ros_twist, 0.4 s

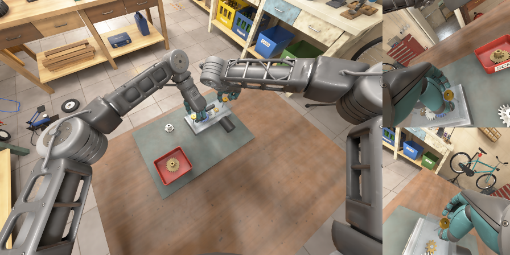R 590 -221 108, 0 0 -100, 25 -97 0, 33, tips 15 23 124, 23 71 126, 6 71 125, -10 40 65. L 516 -60 110, 0 0 -100, 78 62 0, 34, tips 14 -22 125, 24 -71 126, 6 -71 125, -10 -40 65. Base. Head -8 64. Camera 222 -9 597, 44 -6 -90, -13 -99 0

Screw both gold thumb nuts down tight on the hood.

right_twist: {linear: {x: -0.002, y: -0.003, z: 0.001}, angular: {x: 0.01, y: 0.00, z: 1.58}}
right_gripper: {position: 0.033}
right_thumb: {thumb_x: 0.000, thumb_y: 0.000, thumb_z: 0.000}
right_index: {index_x: 0.000, index_y: 0.000, index_z: 0.000}
right_middle: {middle_x: 0.000, middle_y: 0.001, middle_z: 0.003}
right_ring: {ring_x: 0.000, ring_y: -0.001, ring_z: 0.003}
left_twist: {linear: {x: 0.001, y: 0.002, z: -0.002}, angular: {x: 0.00, y: 0.00, z: 1.90}}
left_gripper: {position: 0.033}
left_thumb: {thumb_x: 0.000, thumb_y: 0.000, thumb_z: 0.000}
left_index: {index_x: 0.000, index_y: 0.000, index_z: 0.000}
left_middle: {middle_x: 0.000, middle_y: 0.000, middle_z: 0.000}
left_ring: {ring_x: 0.000, ring_y: 0.000, ring_z: 0.000}
cmd_vel: {linear: {x: 0.000, y: 0.000}, angular: {z: 0.000}}
head: {pan: 0.00, tilt: 0.00}
